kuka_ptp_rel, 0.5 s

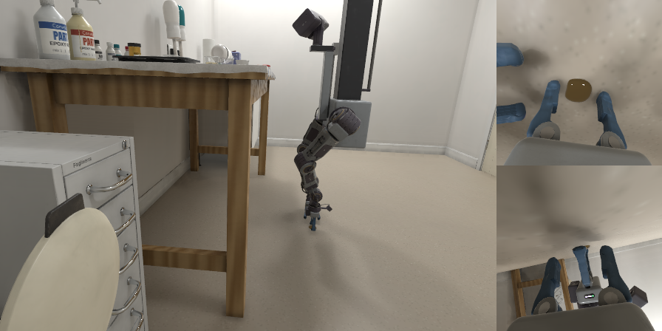R joints 30 14 17 56 -53 -3 59, 97 -67 28, 2 82 -57, -100 3 0, 60. L joints 41 -13 39 66 40 31 -3, 101 11 14, 0 0 -100, 1 100 0, 56. Torso joints 12. Base. Camera 342 1509 765, 8 -96 -28, -100 -9 3

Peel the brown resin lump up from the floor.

L: PTP_REL {A1 -0.17, A2 -0.14, A3 0.03, A4 -0.34, A5 0.04, A6 -0.16, A7 -0.04}
L: GRIP(27.9)
